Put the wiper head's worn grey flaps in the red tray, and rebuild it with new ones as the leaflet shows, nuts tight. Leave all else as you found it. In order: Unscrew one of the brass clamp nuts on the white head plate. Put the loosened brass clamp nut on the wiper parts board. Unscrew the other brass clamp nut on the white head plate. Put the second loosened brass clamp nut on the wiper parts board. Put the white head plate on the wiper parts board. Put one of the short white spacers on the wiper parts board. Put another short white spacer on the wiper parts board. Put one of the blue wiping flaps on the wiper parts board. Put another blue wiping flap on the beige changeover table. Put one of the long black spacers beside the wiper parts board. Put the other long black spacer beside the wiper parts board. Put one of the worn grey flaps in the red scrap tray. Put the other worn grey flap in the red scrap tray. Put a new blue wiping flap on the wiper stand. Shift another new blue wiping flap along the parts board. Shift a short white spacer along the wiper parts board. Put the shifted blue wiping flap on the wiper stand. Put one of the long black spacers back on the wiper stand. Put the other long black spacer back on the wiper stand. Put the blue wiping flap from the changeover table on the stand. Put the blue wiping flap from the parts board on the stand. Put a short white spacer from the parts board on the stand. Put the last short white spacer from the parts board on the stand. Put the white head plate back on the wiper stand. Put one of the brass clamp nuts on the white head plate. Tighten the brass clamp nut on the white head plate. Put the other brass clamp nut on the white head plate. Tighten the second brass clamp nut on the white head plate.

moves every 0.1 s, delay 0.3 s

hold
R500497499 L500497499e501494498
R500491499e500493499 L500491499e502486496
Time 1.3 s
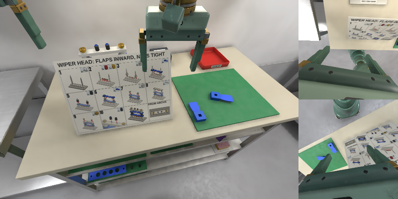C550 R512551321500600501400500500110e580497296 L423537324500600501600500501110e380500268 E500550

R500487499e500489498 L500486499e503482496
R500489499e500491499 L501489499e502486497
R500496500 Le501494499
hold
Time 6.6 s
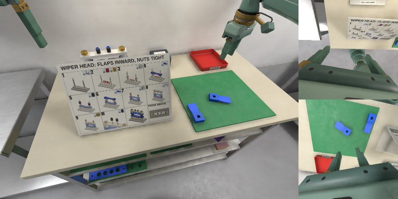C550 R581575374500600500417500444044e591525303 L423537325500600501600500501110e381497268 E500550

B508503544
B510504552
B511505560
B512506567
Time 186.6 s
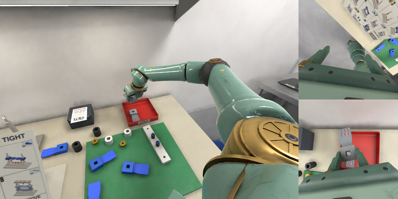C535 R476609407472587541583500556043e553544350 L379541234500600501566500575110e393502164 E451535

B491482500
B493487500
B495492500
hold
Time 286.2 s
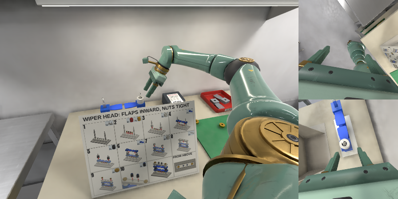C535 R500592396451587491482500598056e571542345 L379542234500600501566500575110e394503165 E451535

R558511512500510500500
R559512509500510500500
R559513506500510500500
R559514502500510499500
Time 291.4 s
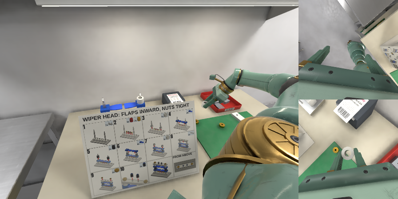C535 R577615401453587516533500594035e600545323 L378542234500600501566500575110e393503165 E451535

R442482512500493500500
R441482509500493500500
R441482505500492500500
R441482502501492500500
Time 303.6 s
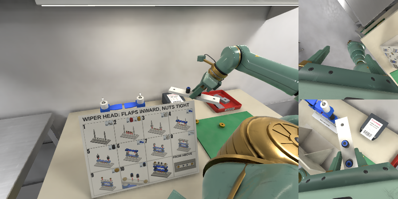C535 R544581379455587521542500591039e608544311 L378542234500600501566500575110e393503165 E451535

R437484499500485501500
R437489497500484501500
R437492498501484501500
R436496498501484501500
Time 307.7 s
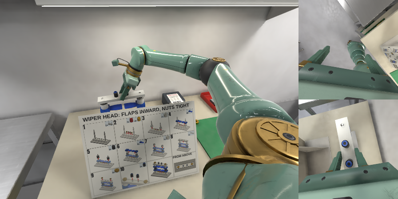C535 R466591385453588492477497597039e553543351 L378542234500600501566500575110e393503164 E451535

R501504501498500502500
R501502501499500501500
hold
hold
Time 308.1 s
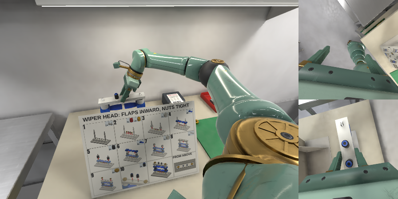C535 R467594386452587489477499597039e553545351 L378542234500600501566500575110e393503165 E451535

hold
R501500500500500500521
hold
hold
hold
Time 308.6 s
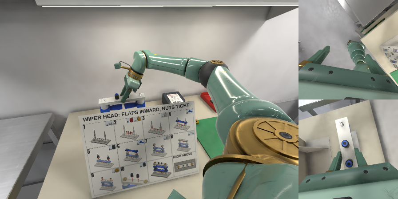C535 R467594386451586488477500597039e553545351 L378542234500600501566500575110e393503165 E451535

hold
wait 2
R503488499500500499500
R509477499501500498500
R524472500501500496500
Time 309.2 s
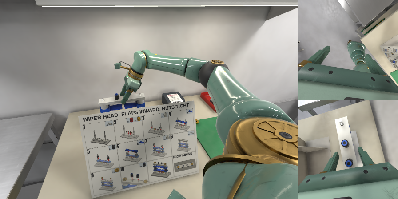C535 R467594386451586488477500597060e553545351 L378542234500600501566500575110e393503165 E451535

R540474500501499495503
R553483501502499493500
R561495501502499491492
R564506501502499490500
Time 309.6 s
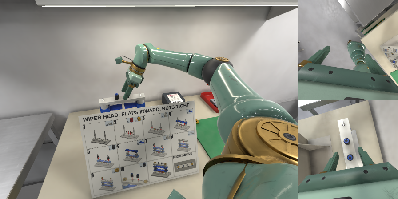C535 R474585386454588490477500597060e560541349 L378542234500600501566500575110e394503165 E451535

R563514501502499490495
R562520501502499490500
R561523501502499491496
R560525500502499491500
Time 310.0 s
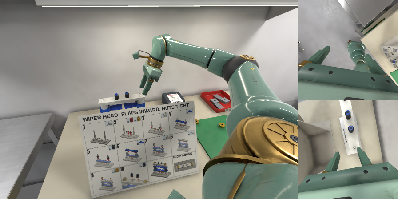C535 R496583386464593492476499597054e571540345 L378542234500600501566500575110e393503165 E451535

R559527500501499491500
R557529501501500491500
R556531502502500491500e520504484
R555533501503499492500e518505484 Le499502501
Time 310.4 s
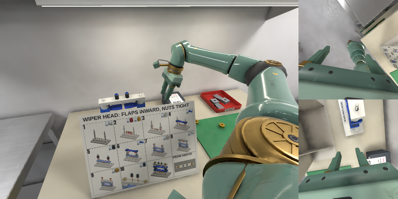C535 R523593387477597495475499597045e585541337 L378542234500600501566500575110e393503165 E451535

R553533501502499492500e515503486
R549533501502500493500e511500489
R545533500502500493500e509501491
R533526500502500495500e506501494
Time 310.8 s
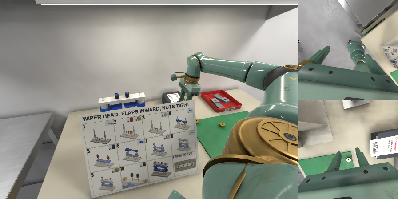C535 R547606387489599497473500596045e594542329 L379541234500600501566500575110e393503165 E451535

R522518500501500496500e504501497
R511509500
hold
hold
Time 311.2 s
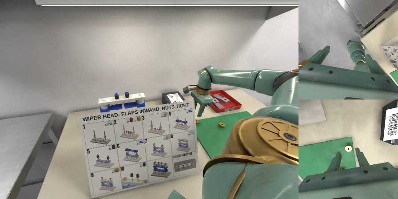C535 R566620387498600499473500596045e598543326 L379542234500600501566500575110e393503165 E451535

hold
hold
R500509500501501500500
R499519500500502500500
R499526500500502500500
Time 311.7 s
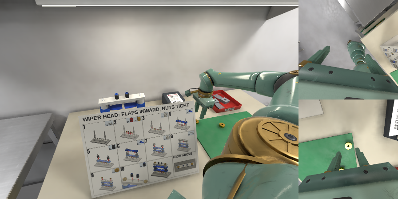C535 R569622387500600500473500596045e598543326 L378542234500600501566500575110e393503165 E451535

R499528500
R500524500
R500517500
R500508500
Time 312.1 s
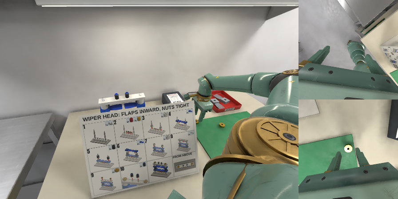C535 R568630387500600500475500597045e595544328 L378542234500600501566500575110e393503165 E451535

hold
R501500499
R501500499500501500460
R500499500500501500460
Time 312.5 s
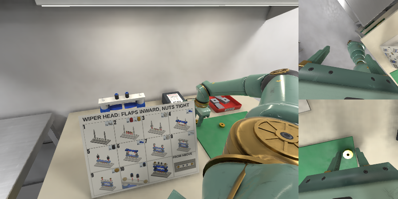C535 R568637387500600500475500597045e593545331 L378542234500600501566500575110e393503165 E451535

R500499500500500500467
hold
hold
hold
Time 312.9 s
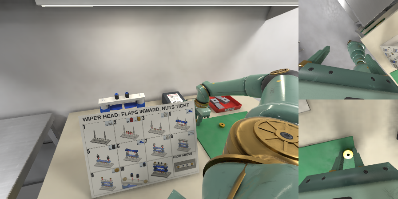C535 R568637387500600500476500597028e593545331 L378542234500600501566500575110e393503165 E451535

R497489503500498500500
R491477508500495500500
R479469518500489500500
R468465526500482500500
R460463530500478500500
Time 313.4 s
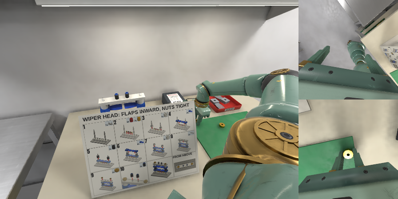C535 R568636388500600500475500597028e593544330 L378542234500600501566500575110e393503165 E451535

R456463528500476500500
R453463524500474500500
R451462519501473500500e465491521
R449462513501473500500
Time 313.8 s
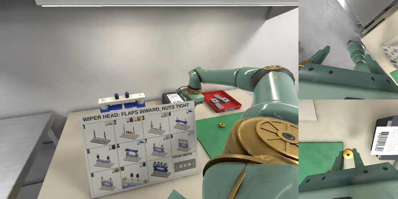C535 R556621398500600500452500588028e586544336 L379542234500600501566500575110e393503165 E451535

R448462507500472500500
R448464500500472500500
R447465495501472500500
R447466487500472500500
